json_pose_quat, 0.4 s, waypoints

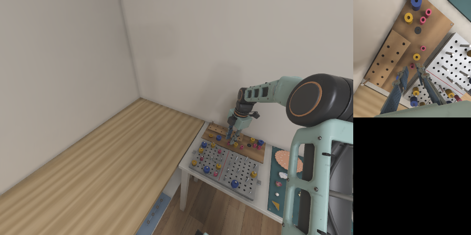R 562 237 52, 0 0 -100, -55 -83 0, 27. Base. Camera -12 185 647, 60 45 -66, 60 -80 0
{"arm": {"position": [0.562, 0.237, 0.052], "rotation": [0.001, -0.957, 0.289, 0.002], "gripper": 0.027}, "base": [0.000, 0.000, 0.000]}

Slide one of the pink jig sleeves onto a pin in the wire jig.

{"arm": {"position": [0.562, 0.237, 0.030], "rotation": [0.003, -0.957, 0.289, 0.000]}}
